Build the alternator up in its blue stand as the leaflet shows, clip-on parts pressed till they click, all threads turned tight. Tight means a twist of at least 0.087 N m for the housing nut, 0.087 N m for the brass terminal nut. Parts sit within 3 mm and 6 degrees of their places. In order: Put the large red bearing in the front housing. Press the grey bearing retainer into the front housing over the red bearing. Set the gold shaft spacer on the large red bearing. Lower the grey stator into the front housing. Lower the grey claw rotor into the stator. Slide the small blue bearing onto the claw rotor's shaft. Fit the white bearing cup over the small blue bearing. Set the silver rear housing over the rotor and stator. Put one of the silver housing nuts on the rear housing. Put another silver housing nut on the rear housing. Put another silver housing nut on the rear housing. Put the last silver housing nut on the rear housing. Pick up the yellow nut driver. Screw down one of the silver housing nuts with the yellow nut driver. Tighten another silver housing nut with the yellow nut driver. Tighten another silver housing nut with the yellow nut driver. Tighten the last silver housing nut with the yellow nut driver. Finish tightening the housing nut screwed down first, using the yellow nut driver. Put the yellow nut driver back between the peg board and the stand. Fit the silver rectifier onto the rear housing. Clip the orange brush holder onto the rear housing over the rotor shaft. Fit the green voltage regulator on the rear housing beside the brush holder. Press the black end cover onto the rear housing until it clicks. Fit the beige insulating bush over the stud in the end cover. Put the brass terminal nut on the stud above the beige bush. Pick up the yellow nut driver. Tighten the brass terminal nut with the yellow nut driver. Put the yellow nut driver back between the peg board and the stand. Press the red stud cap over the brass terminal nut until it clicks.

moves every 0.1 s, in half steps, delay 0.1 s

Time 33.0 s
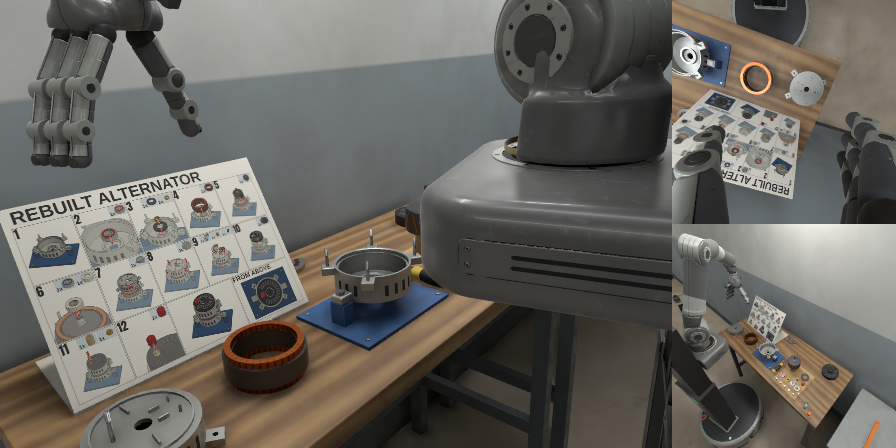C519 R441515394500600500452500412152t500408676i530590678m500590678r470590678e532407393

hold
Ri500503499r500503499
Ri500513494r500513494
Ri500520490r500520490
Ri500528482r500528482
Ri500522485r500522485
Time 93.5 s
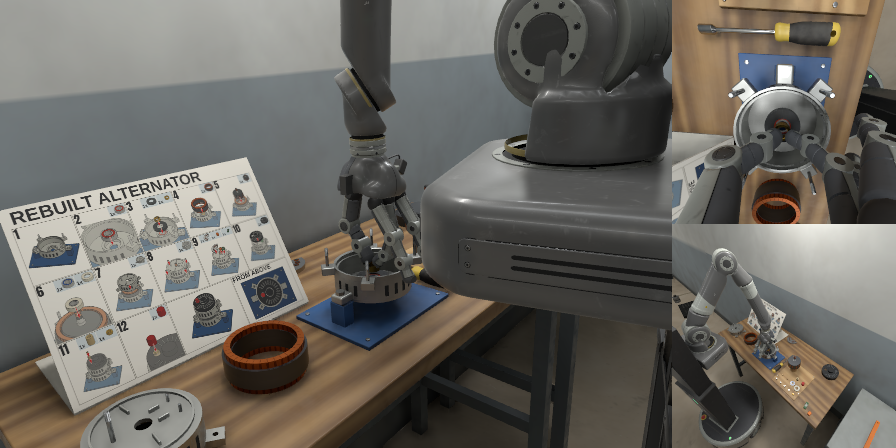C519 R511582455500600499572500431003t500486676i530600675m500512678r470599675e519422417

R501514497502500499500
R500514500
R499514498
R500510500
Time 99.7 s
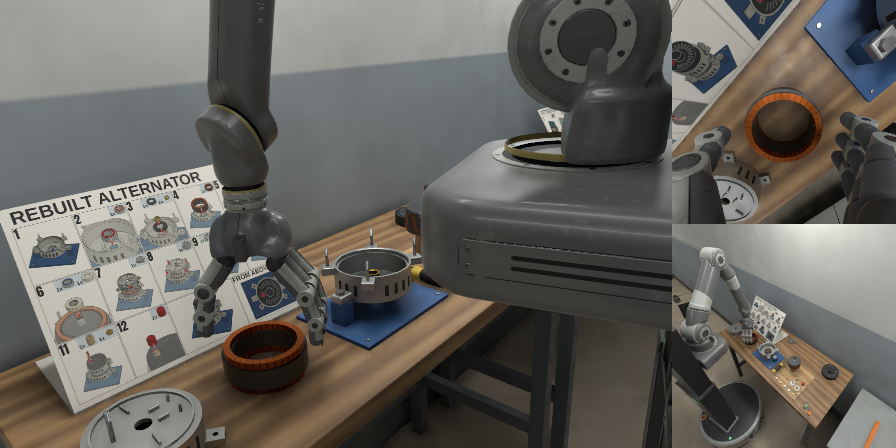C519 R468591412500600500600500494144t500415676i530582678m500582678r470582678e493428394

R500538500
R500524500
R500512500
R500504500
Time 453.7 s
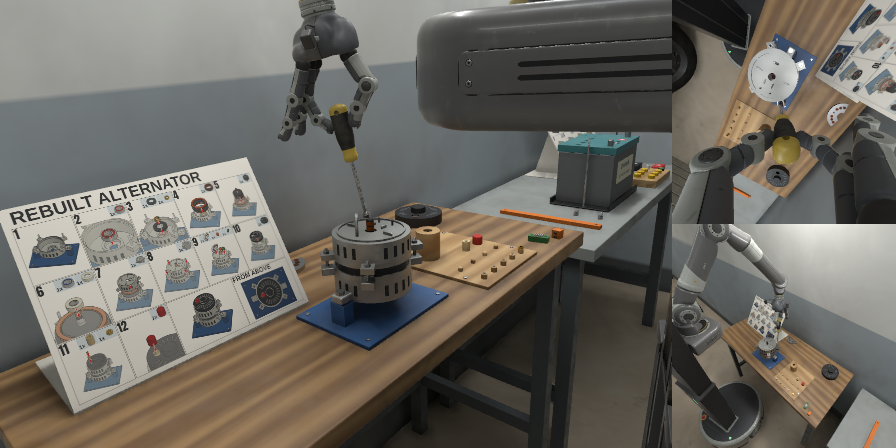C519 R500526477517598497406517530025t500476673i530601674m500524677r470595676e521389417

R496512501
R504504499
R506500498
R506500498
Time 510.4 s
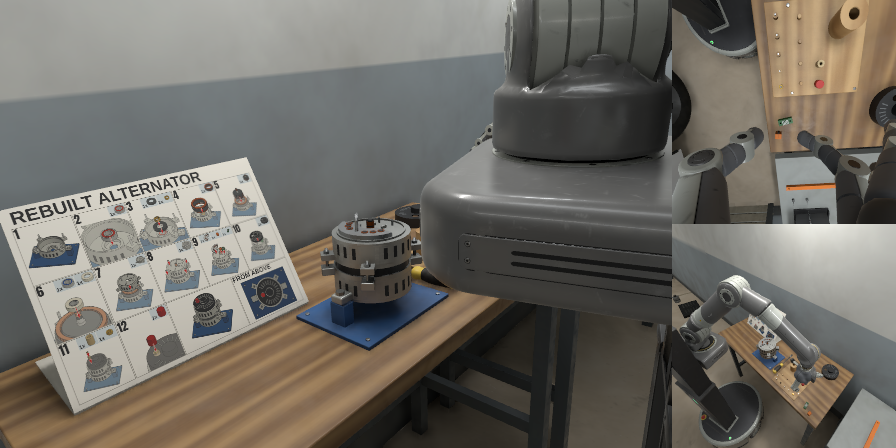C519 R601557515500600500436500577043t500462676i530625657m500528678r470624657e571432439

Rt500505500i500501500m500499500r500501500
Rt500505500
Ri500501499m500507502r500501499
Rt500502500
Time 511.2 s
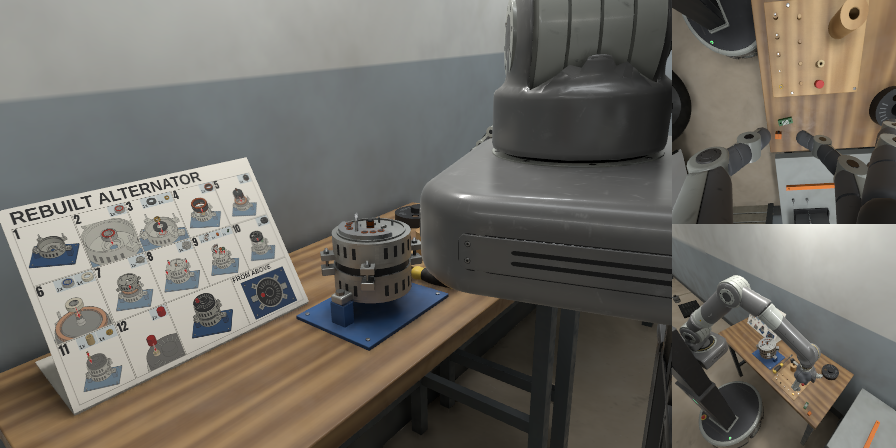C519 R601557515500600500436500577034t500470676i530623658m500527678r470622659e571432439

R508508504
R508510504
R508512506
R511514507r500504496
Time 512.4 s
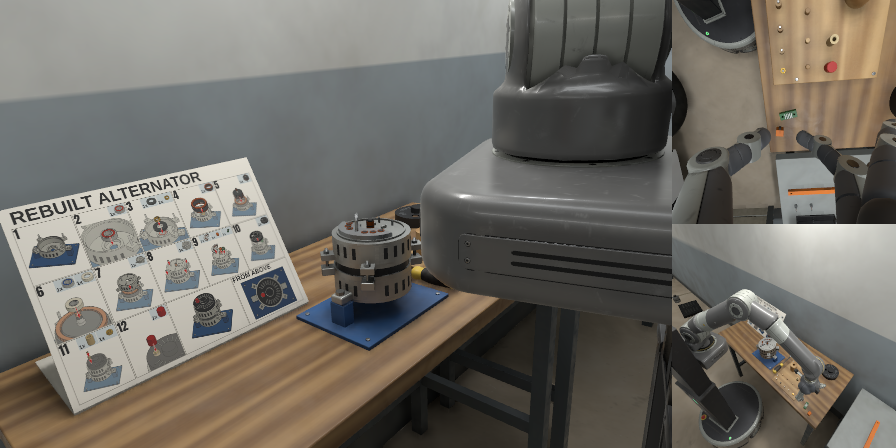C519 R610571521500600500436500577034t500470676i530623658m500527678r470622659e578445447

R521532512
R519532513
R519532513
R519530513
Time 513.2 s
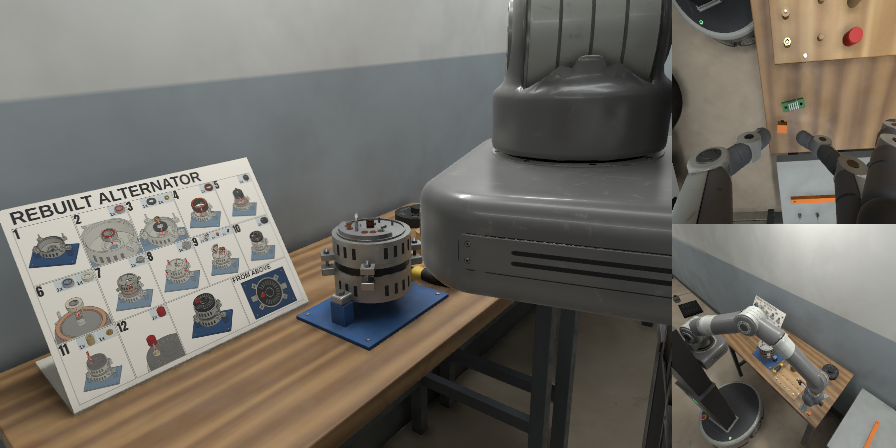C519 R618584526500600499436501577034t500470676i530623658m500527678r470622659e583458453

R513524508
R510522505
R508518506
R508518504
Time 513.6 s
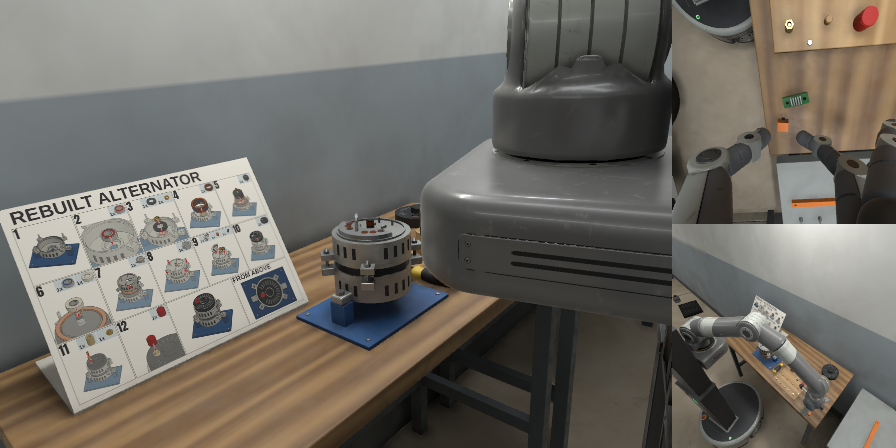C519 R621590528500600499436500577034t500470676i530623658m500527678r470622659e586464455

R508514504
R505512503
R503510501
R501506502
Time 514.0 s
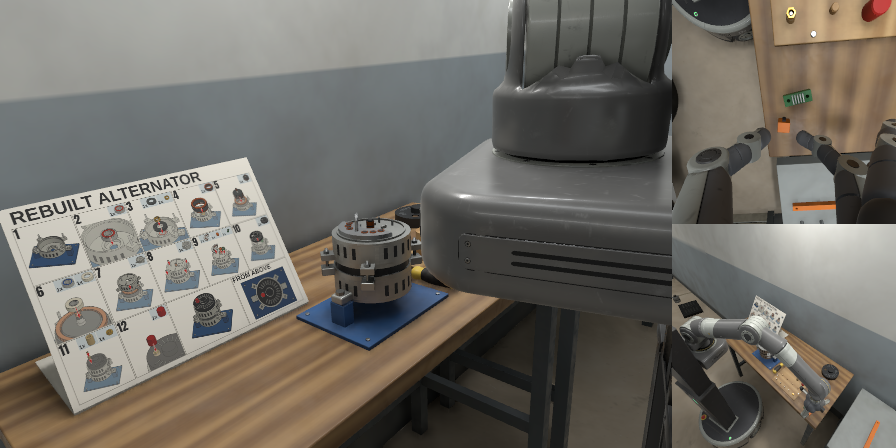C519 R622593529500600500436500577034t500470676i530623658m500527678r470622659e587467456

R500504500
hold
hold
R500500500
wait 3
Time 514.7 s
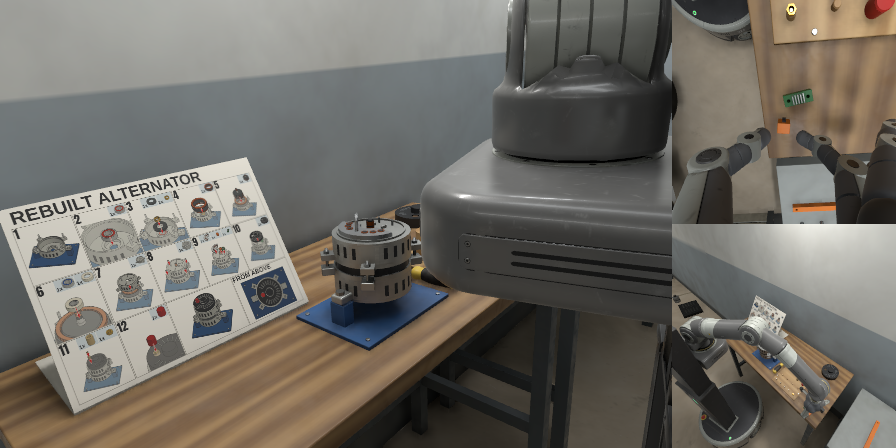C519 R622594529500600500436500577034t500470676i530623658m500527678r470622659e587468456

R500504500
R500512500
R500520500500502500500
R497526499
R497524499
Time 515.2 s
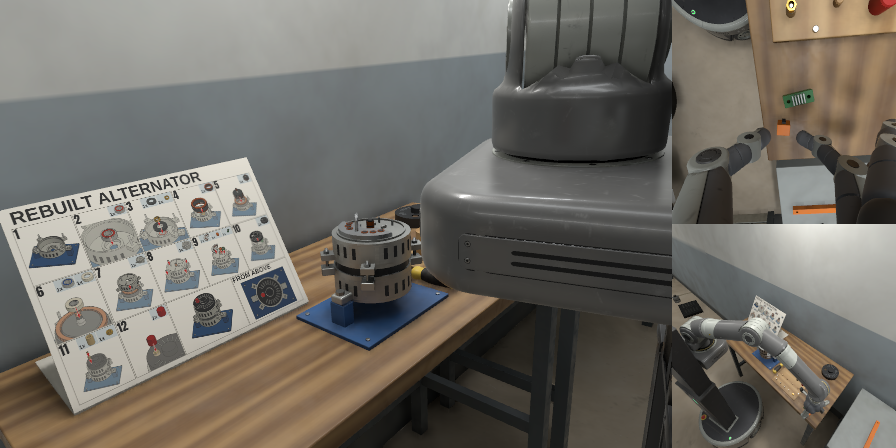C519 R622597529500600500437500577034t500470676i530623658m500527678r470622659e587471457

R500520500
R500514500
R500508500
hold
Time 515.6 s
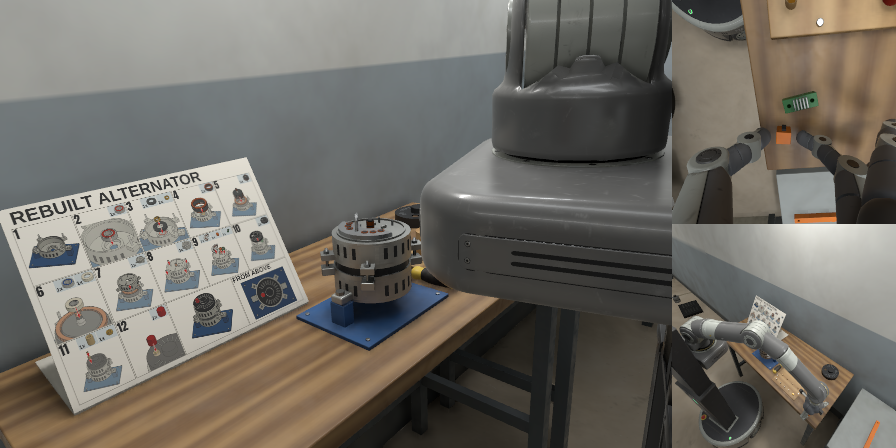C519 R622601529500600500437500578034t500470676i530623658m500527678r470622659e587474457

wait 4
R500498500
hold
hold
hold
Rt500508500m500491500r500502498
Rt500512500m500487500
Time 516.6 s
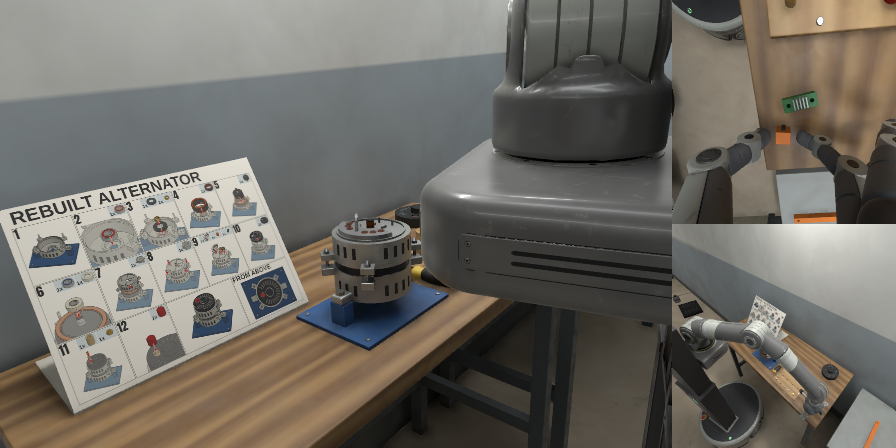C519 R622601529500600500437500577034t500470676i530623658m500527678r470622659e587474457

Rt500512500m500487500
Rt500503499m500495498
Rt500509496i500499501m500485493r500501499
Rt500517492i500496504m500472486r500498502
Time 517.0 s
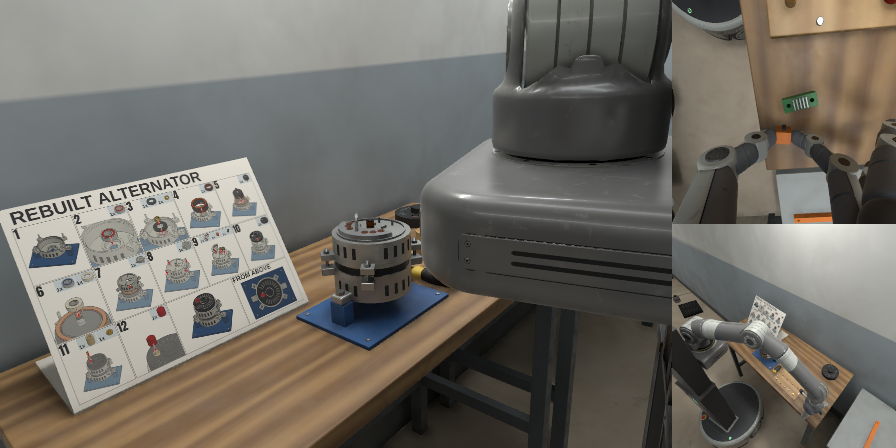C519 R622601529500600500437500578017t500478676i530623658m500518679r470621660e588474457

Rt500523490i500492507m500466482r500494505
Ri500491507r500492506
Ri500492506m500466482r500492506
Ri500492506r500493505
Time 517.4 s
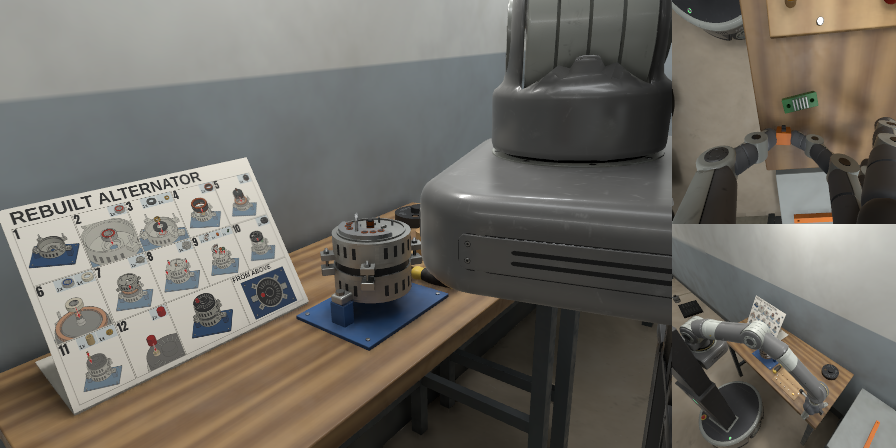C519 R622601529500600500437500577013t500480675i530616664m500517677r470616665e587474457

Ri500492505r500494504
hold
hold
R500496500i500495503r500496502
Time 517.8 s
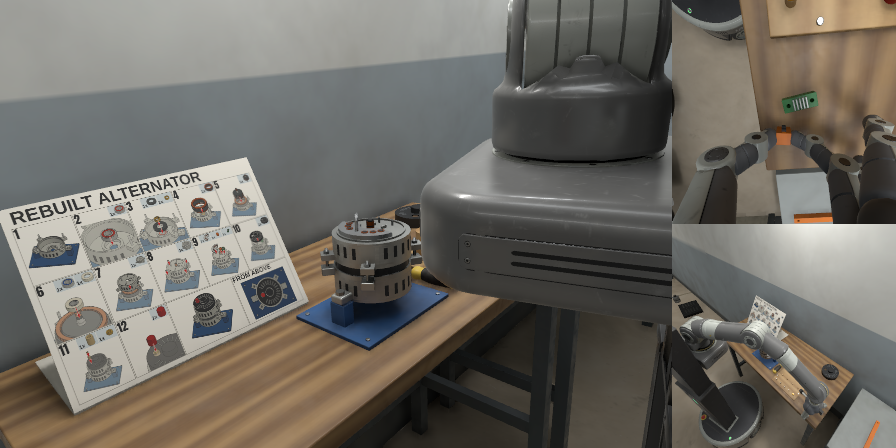C519 R622601529500600500437500577013t500480675i530606671m500516677r470608670e587474457

R500490500i500494503
R500478500r500496502
R497466499r500496502
R491454492i500496502r500495502
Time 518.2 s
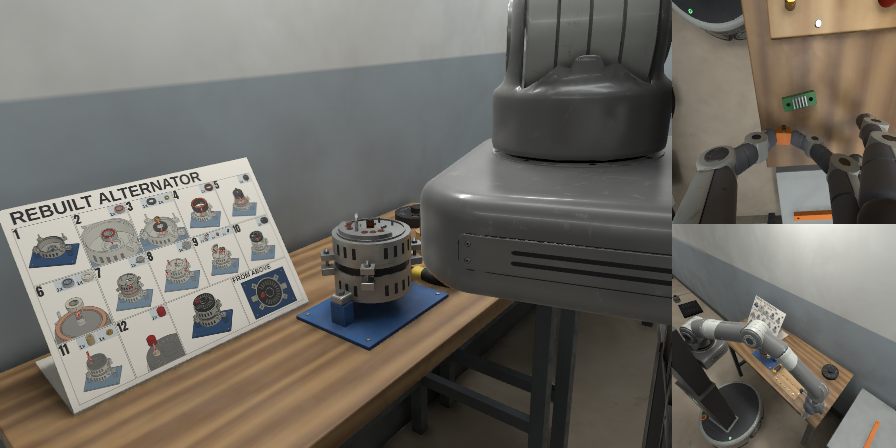C519 R622599529500600500437500577013t500480675i530600674m500516677r470604672e587472457

R481448487
R463448478i500496502r500496502
R447454467498498501500r500495502
R431462457498496501500
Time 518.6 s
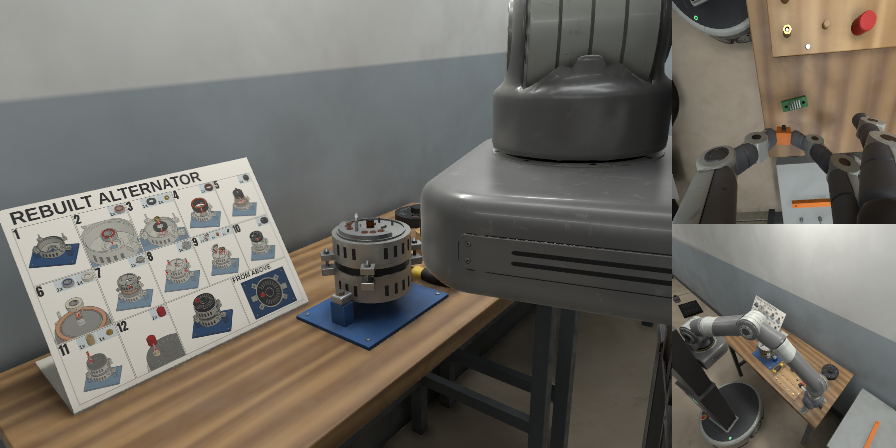C519 R618588526500600500437500577013t500480675i530597676m500516677r470598675e584460454

R421466450
R415468446498498501500
R415470446498496501500
R415470446
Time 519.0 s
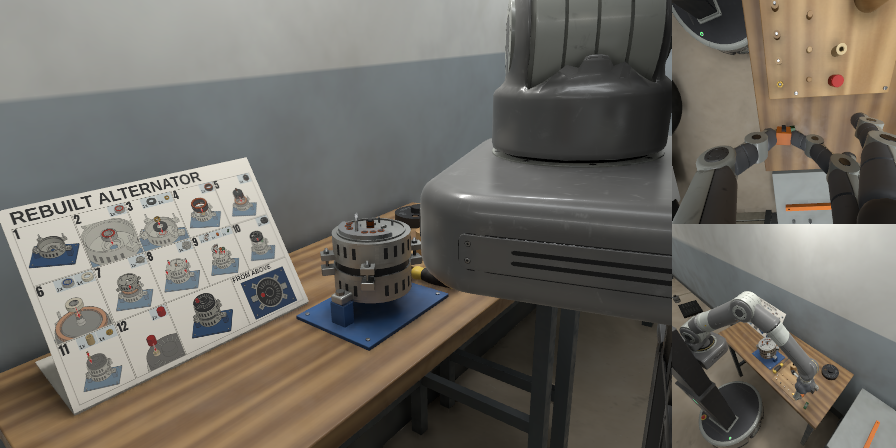C519 R599579514500600500435500576013t500480675i530596676m500516677r470594676e572440446

R415470446498498501500
R413470446498496501500
R415470446
R415470446498498501500
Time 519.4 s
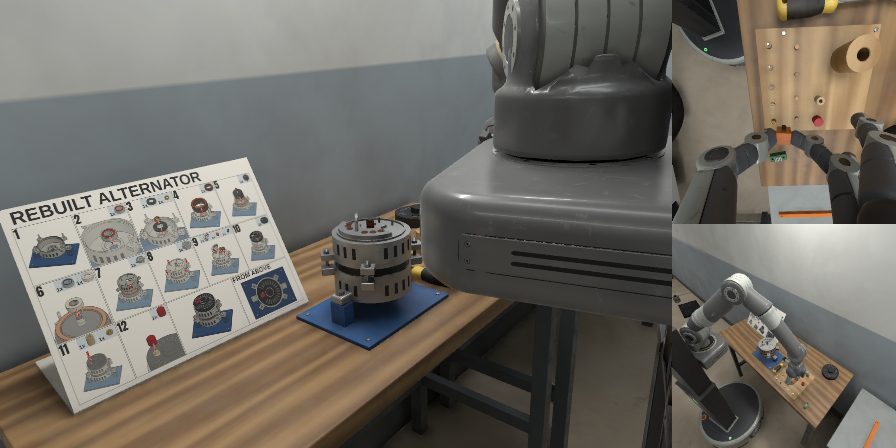C519 R582573503500600500433500574013t500480675i530596676m500516677r470594676e564431439

R415470446498496501500
R416470448
R413470446498498501500
R413470446498496501500
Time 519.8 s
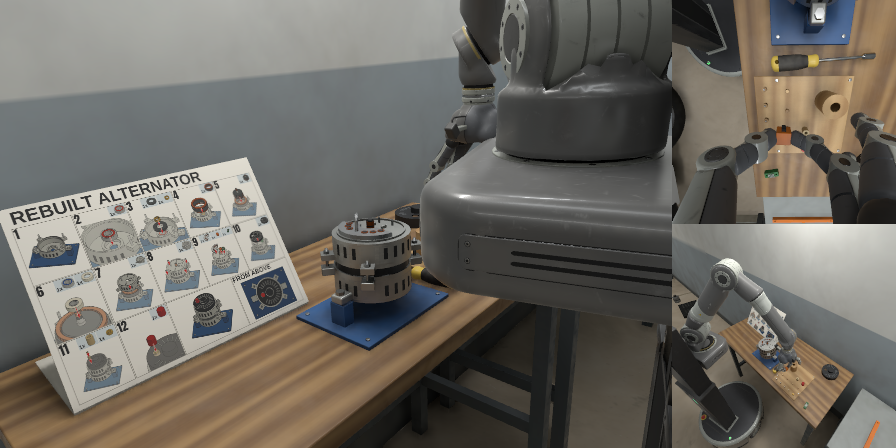C519 R560566489500600500431500573013t500480675i530596676m500516677r470594676e552419426

R416470448
R416470448498498501500
R415470446498496501500
R415470446
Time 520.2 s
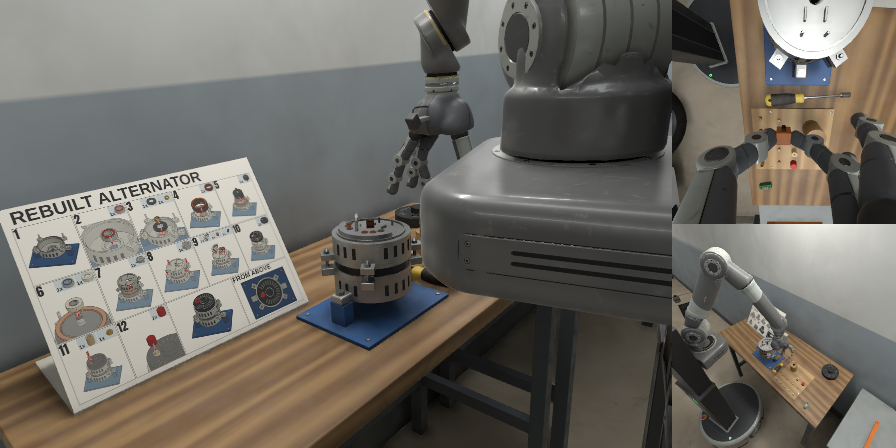C519 R544560479500600500430500571013t500480675i530596676m500516677r470594676e546413417

R416472448498498501500
R419476451498496501500
R424482453
R439494461
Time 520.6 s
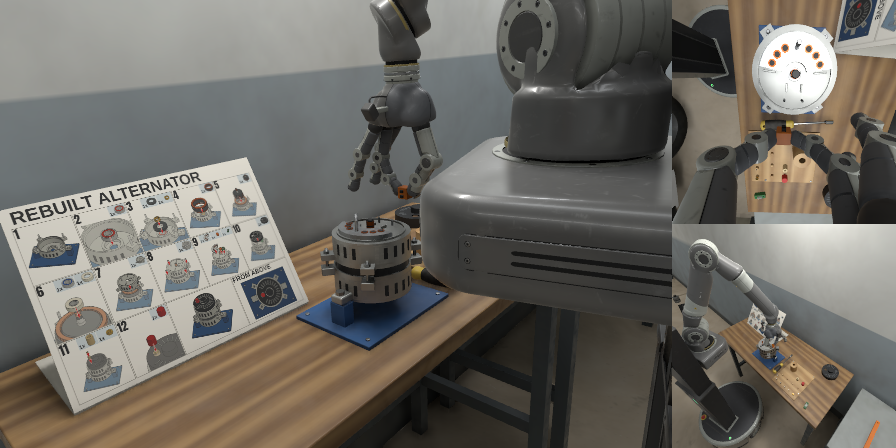C519 R525554467500600500428500569013t500480675i530596676m500516677r470594676e541408406

R455506471501498502500
R474516483
R489520491
R497518497498500501500
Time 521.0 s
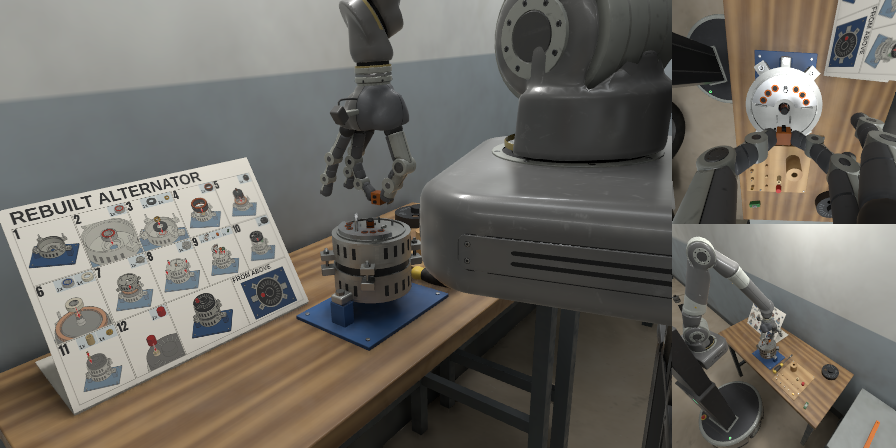C519 R514554460500600500427500569013t500480675i530596676m500516677r470594676e538408403

R498510501
hold
hold
hold
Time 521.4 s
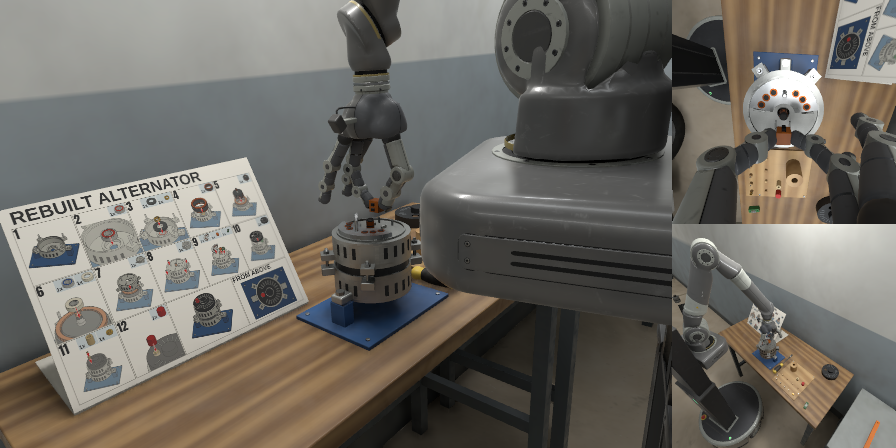C519 R514557460500600500427500569013t500480675i530596676m500516677r470594676e537409405

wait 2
R502500499
R502502499
R502508499499500503500
R502512499
R502516499501500502500
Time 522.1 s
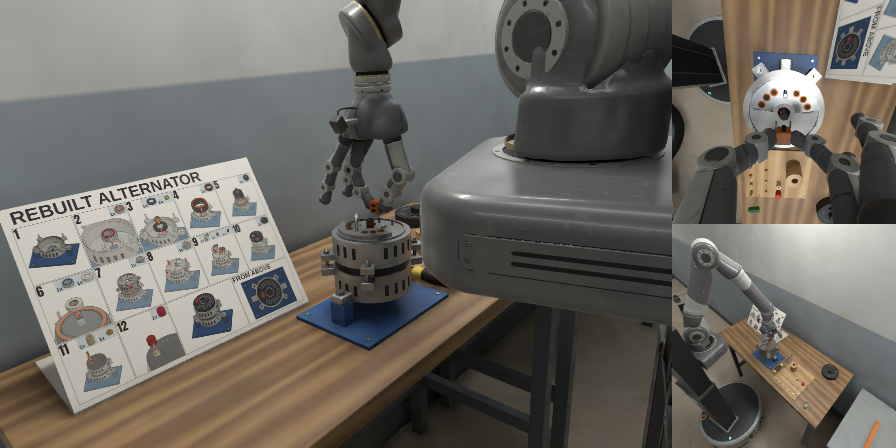C519 R514558459499600499427500568013t500480675i530596676m500516677r470594676e537409406

R500520500501500502500
R500516500
R500510500
hold
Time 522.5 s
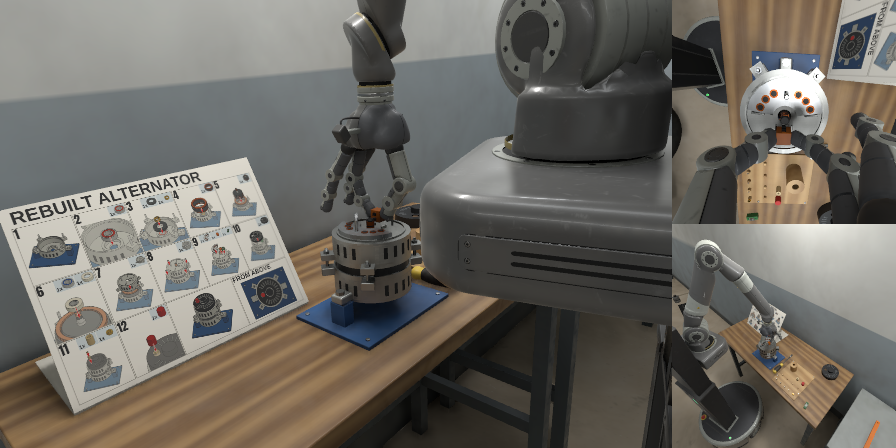C519 R514562459498600499427499569013t500480675i530596676m500516677r470594676e537411409

hold
R500500500
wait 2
R500500500
R500502500
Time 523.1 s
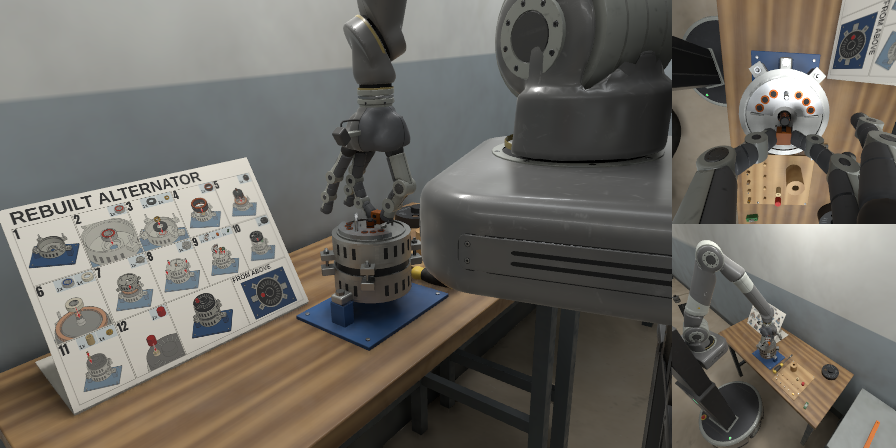C519 R514562459498600499427499569013t500480675i530596676m500516677r470594676e536411409

R500504500
R500506500
hold
R500502500
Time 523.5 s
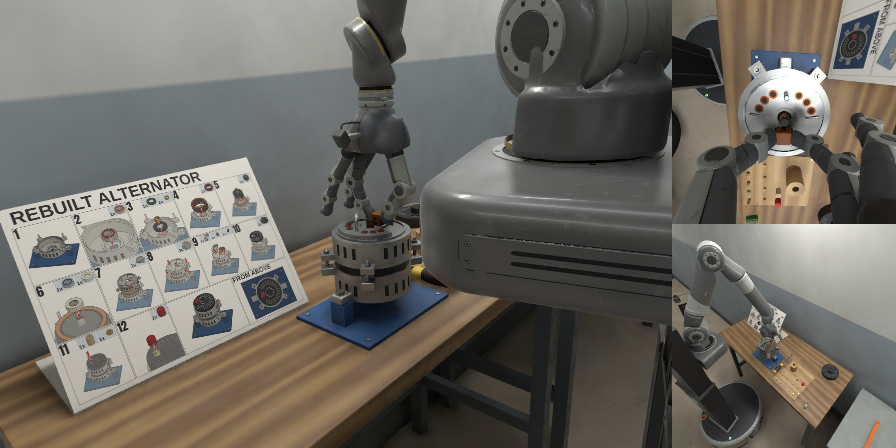C519 R514563459498600499427499569013t500480675i530596676m500516677r470594676e536411410

R500502500
hold
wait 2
R500502500
R500504500
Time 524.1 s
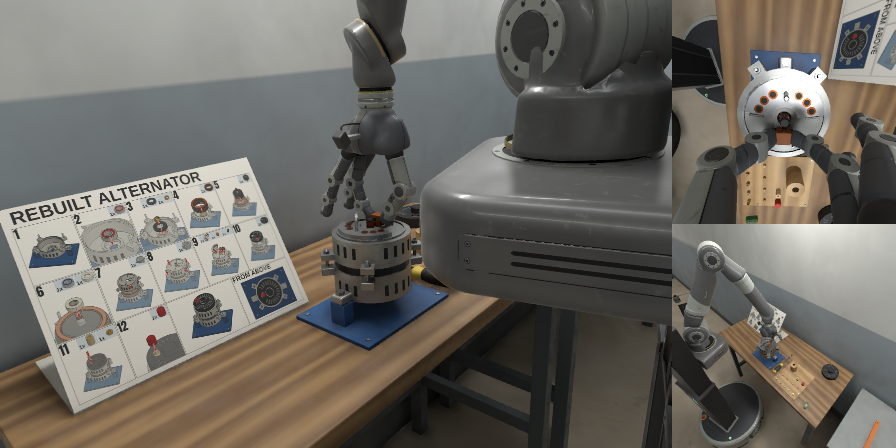C519 R514563459498600499427499569013t500480675i530596676m500516677r470594676e536411410

R500504500
R500504500
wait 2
R500506500
R500508500
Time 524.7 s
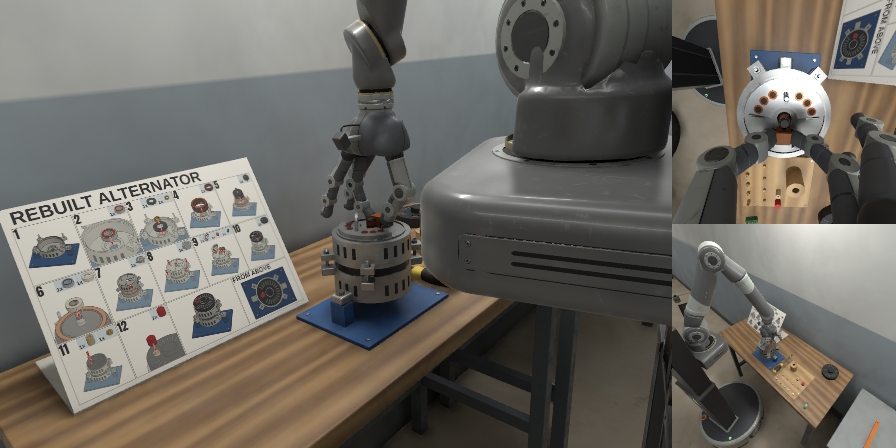C519 R514564459498600499427499569013t500480675i530596676m500516677r470594676e536412411

R500512500t500522490i500499500m500467483
R500514500
R500516500
hold
R500516500
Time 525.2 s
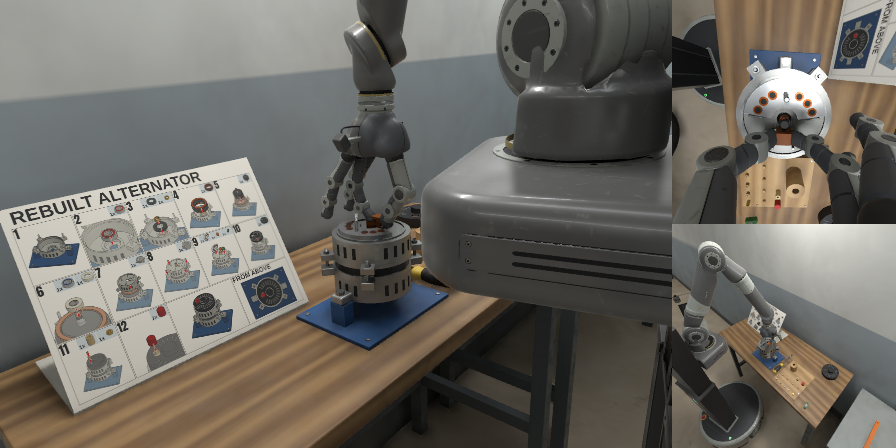C519 R514565459498600500427498569013t500480675i530595676m500517677r470594676e536412411

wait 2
R500514500
R500510500
R500504500
R501498502
R501496502
R501494502
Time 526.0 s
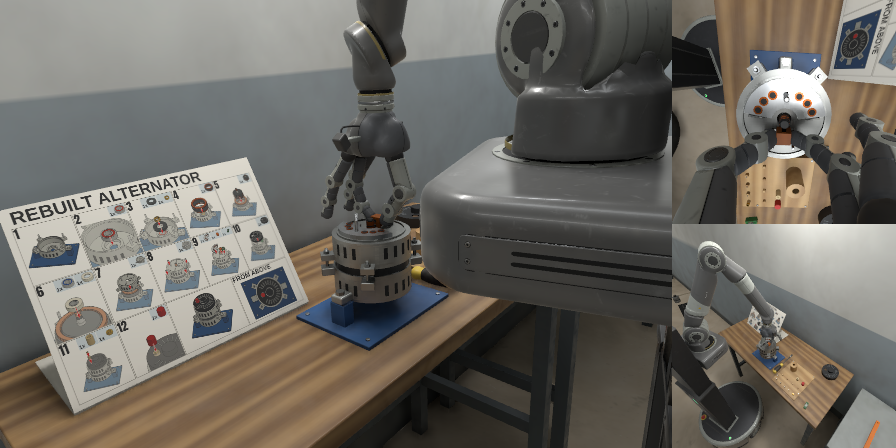C519 R514564459498600499427499569013t500480675i530595676m500517677r470594676e536412411

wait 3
R500496500t500513495m500479491
R500498500t500502499m500496499
Rt500499500m500501500
Rt500498500m500502500
Rt500497500m500503500
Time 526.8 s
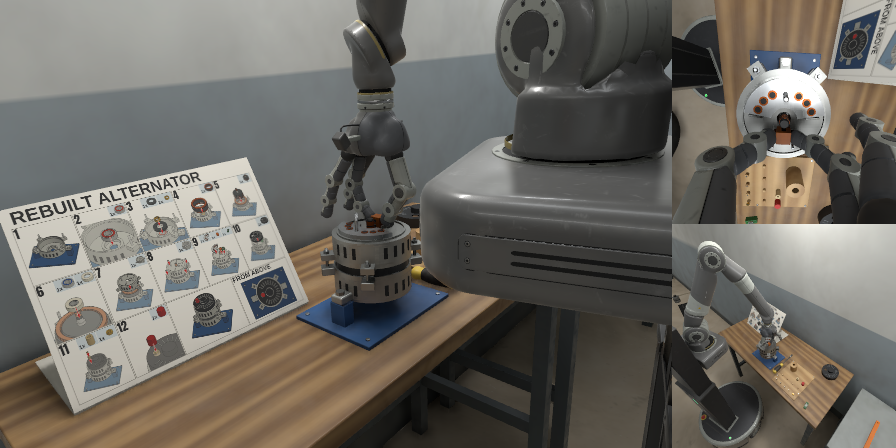C519 R514564459498600499427499569018t500477675i530595676m500519678r470594676e536412410

hold
R502498499
R502496499i500509496m500503500r500509496
R500490500i500519490r500517491
R500484500i500520489r500517491
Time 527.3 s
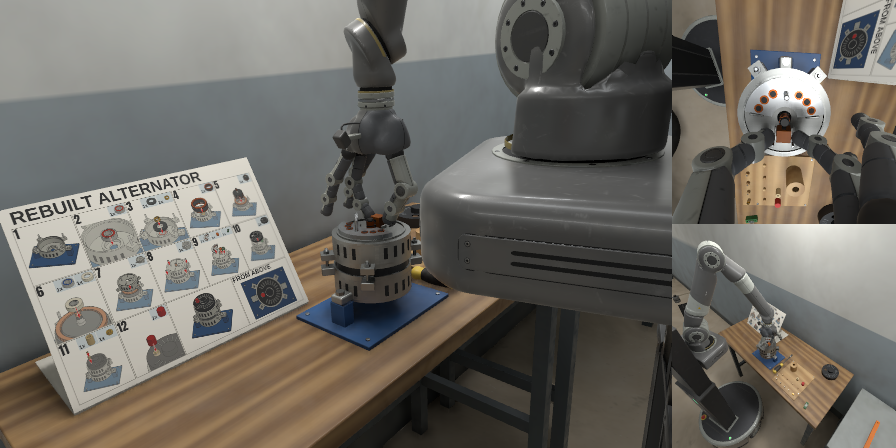C519 R514563460498600499427499569023t500475675i530599675m500521678r470598675e536411410

R499486498t500499500i500515490r500516490
R499490498i500509493m500501500r500515489
R500494500r500512491
Ri500506495
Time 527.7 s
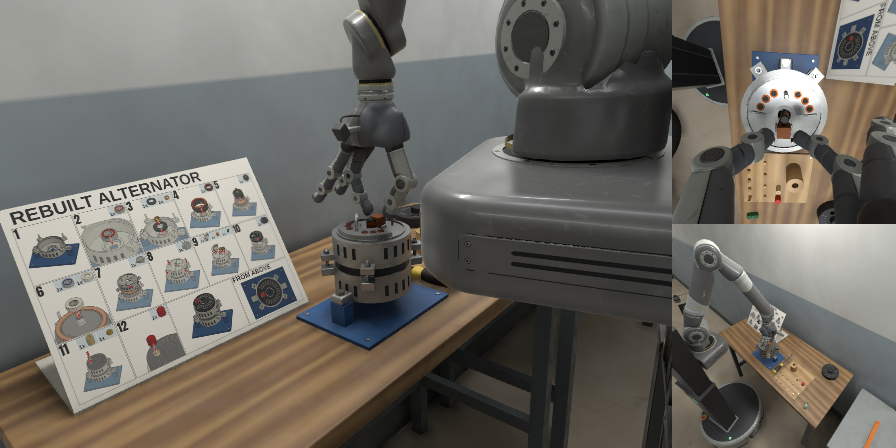C519 R514560459498600499427499569025t500475675i530616664m500523678r470621660e537410407

Rr500503497
Ri500505496r500502498
Rt500496501i500505496m500504500r500503497
R500496500i500505496r500504496
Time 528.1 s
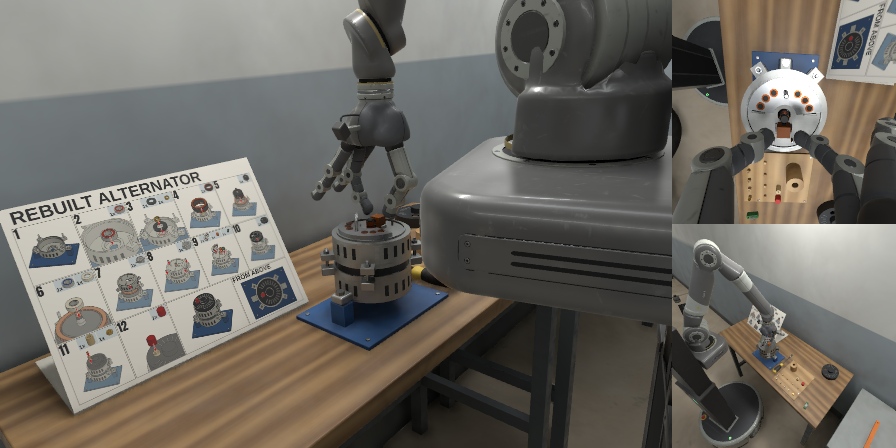C519 R514560460498600499427499569026t500474675i530619662m500524678r470621660e537410407

R501490502i500504496r500504496
R508486506t500498500i500503497
R519484513r500503497
R535488522500498500500
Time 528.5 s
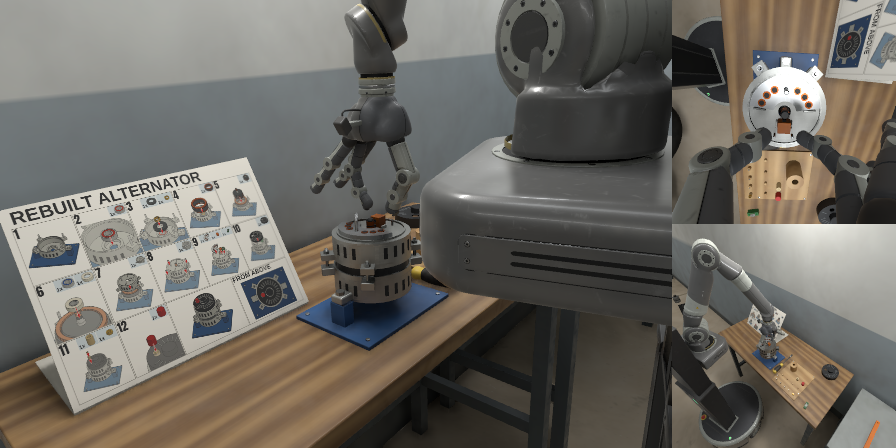C519 R516557461498600499427499569033t500471676i530624657m500527678r470621660e539409406

R551496534500496500500
R565508546500496500500
R576520553499496498500r500503497
R583526555499496498500
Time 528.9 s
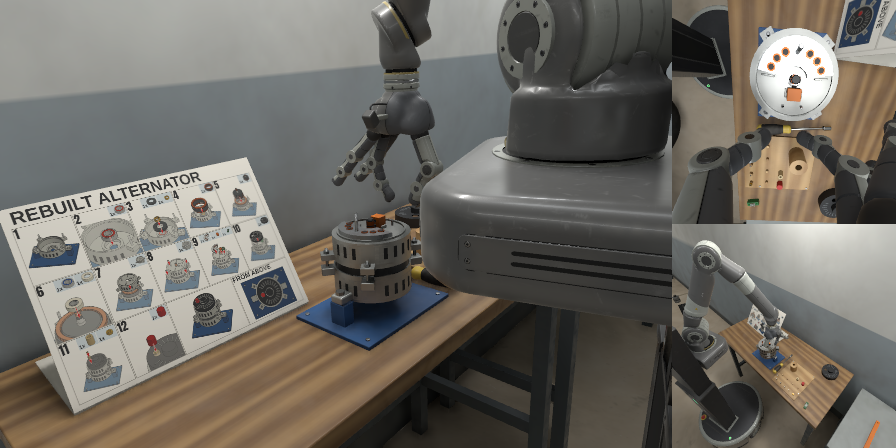C519 R528558469498600499425499567033t500471676i530624657m500527678r470621661e542410409

R584524557502496499500
R584524557502496499500r500503497
R584524557502496499500
R584524557502496499500r500503497
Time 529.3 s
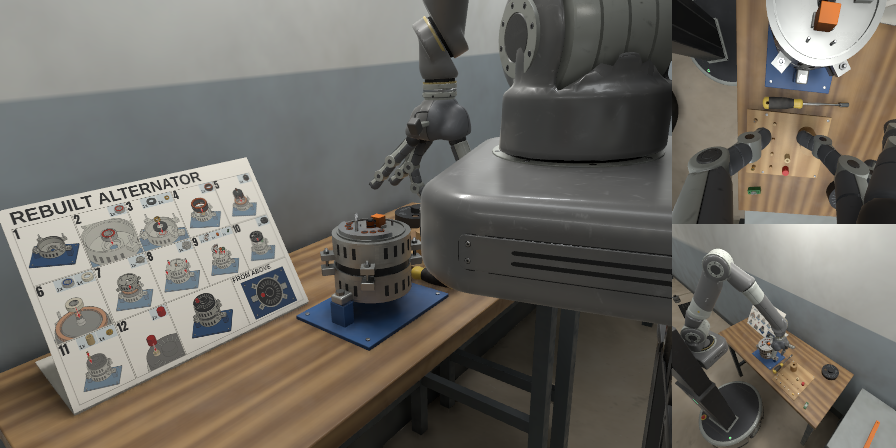C519 R546564482498600499423499564034t500471676i530624657m500527678r470619662e548416421

R584524557502496499500r500503497
R584526557501496497500r500503497
R583526555501496497500r500503497
R581524556502496499500
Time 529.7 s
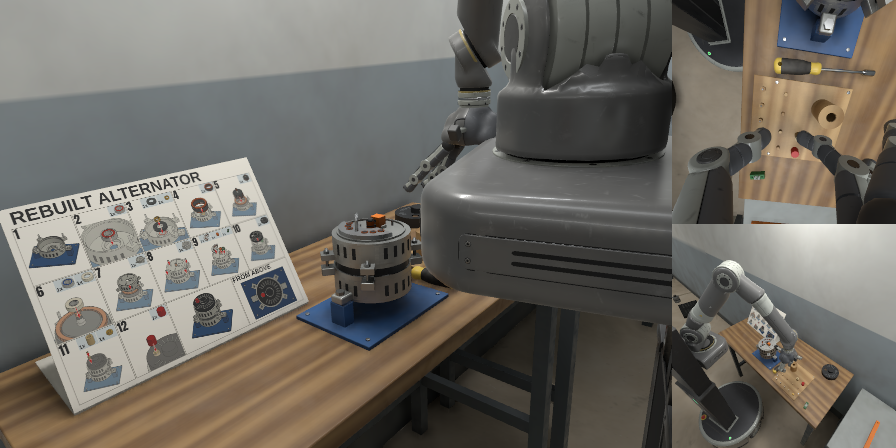C519 R565570495499600499421500561034t500471676i530624657m500527678r470617664e557423432

R584524557502496499500r500505496
R584524557502496499500r500506495
R583526555502496499500
R581526556502496499500r500505496
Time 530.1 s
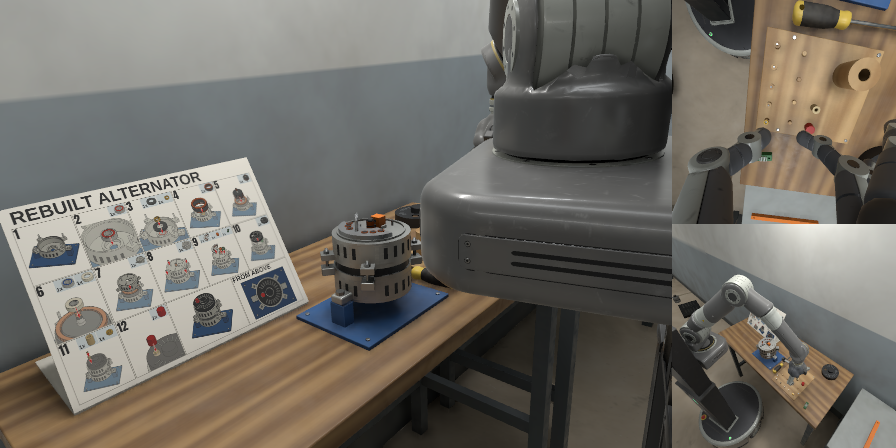C519 R584575508499600499419500559034t500471676i530624657m500527678r470619662e567433441

R581524556502496499500r500505496
R578528552501496497500r500505496
R570532549501496497500r500503497
R555536539
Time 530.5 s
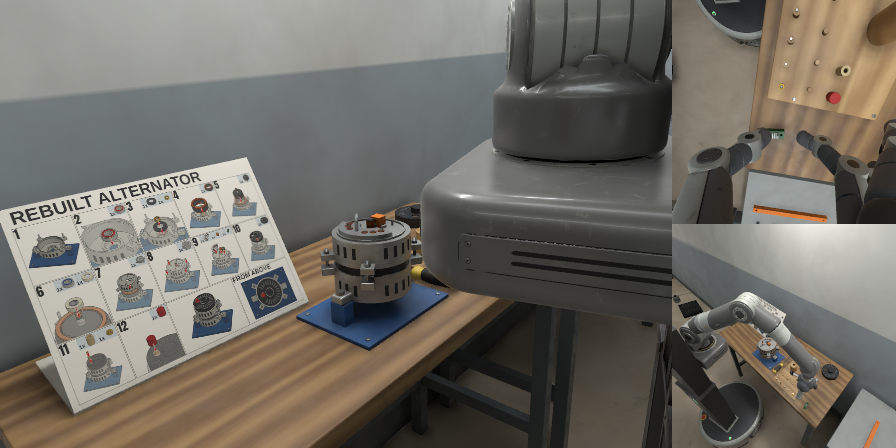C519 R602581520500600499417500556034t500471676i530624657m500527678r470623659e577446449

R540538527502498499500
R521536514
R508530506
R501520502
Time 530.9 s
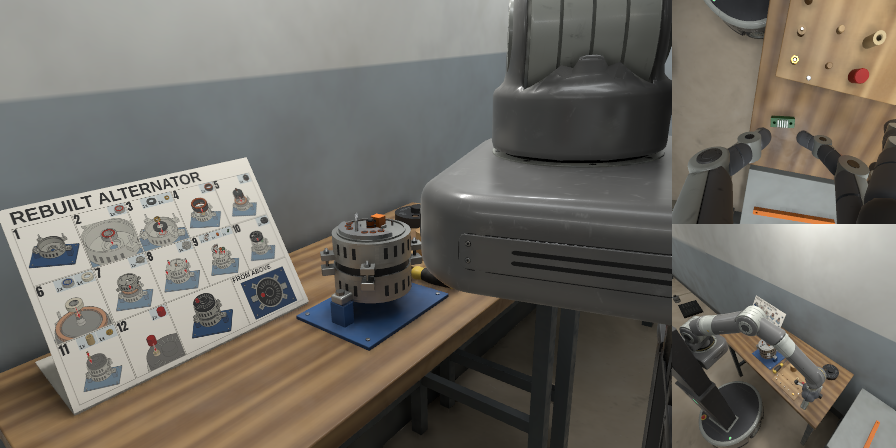C519 R610590525499600499416500555034t500471676i530624657m500527678r470624657e582458453

R500510500
R500504500502500499500
hold
hold
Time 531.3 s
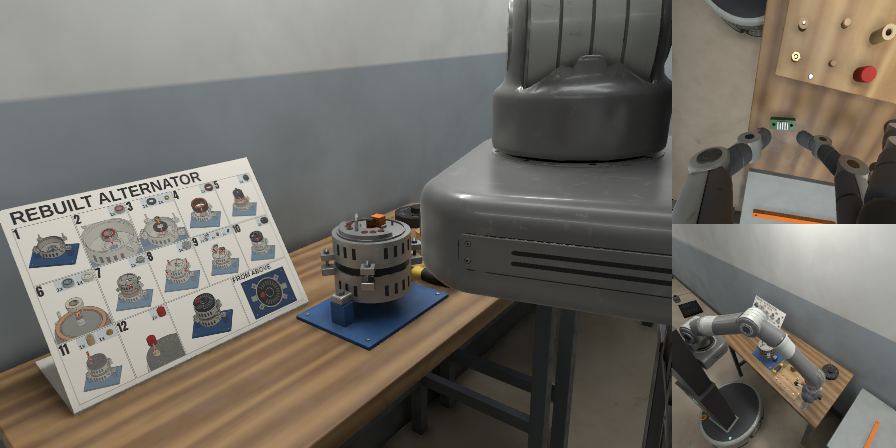C519 R610592525500600499416500555034t500471676i530624657m500527678r470624657e583460454

R497504499
R497510499
R500520500
R500526500
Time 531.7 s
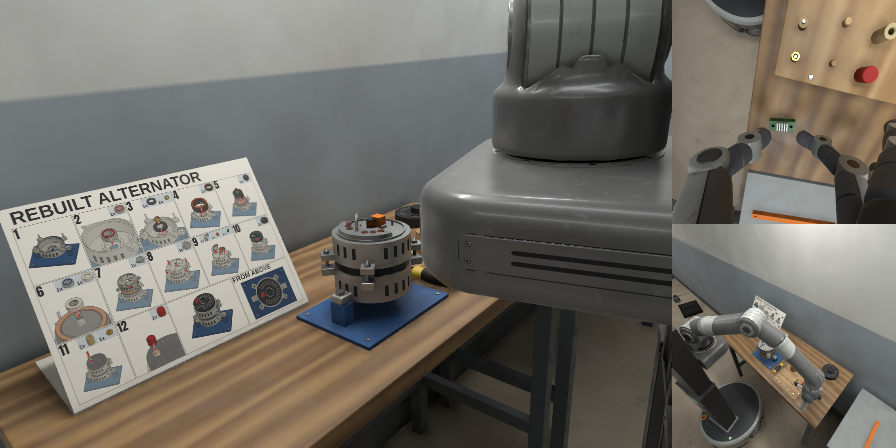C519 R609594525500600500416500555034t500471676i530624657m500527678r470624657e583462455

R500524500
R500518500
R499514498
R499508498
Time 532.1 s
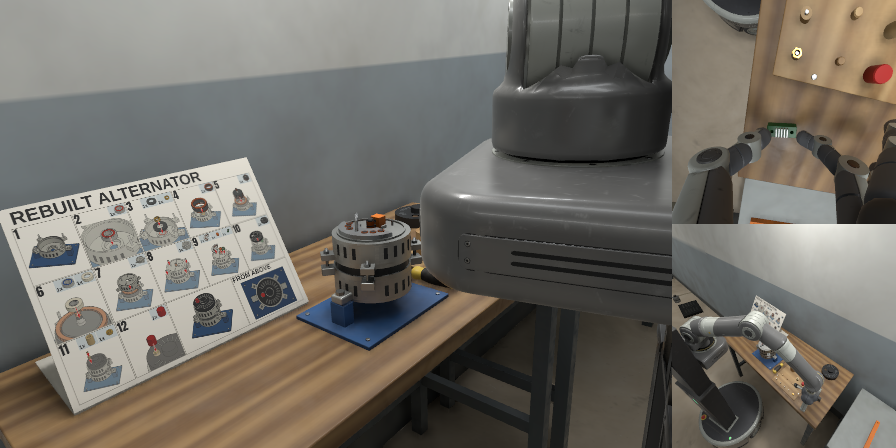C519 R609599525500600499416500555034t500471676i530624657m500527678r470624657e583464456

R500502500
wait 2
Rt500505500m500495500
hold
Rt500505500m500495500
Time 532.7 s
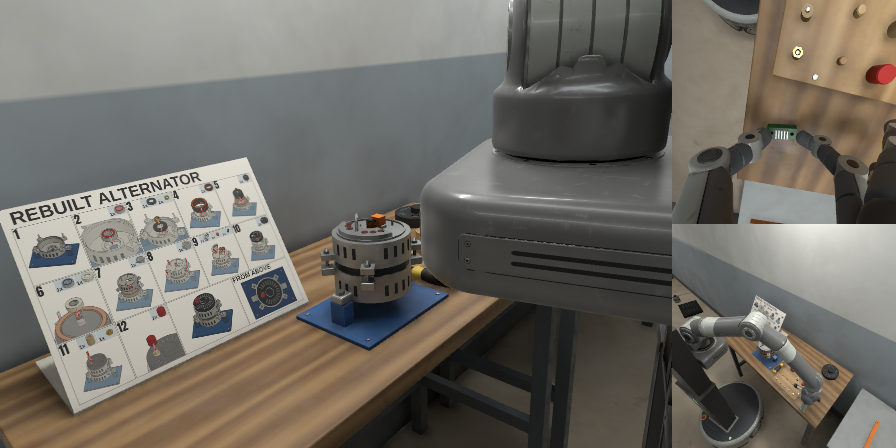C519 R609599525500600500416500555030t500472676i530624657m500525678r470624657e583465456

Rt500505500m500495500
Rt500505500m500495500
Rt500505500m500495500
Rt500505500m500495500
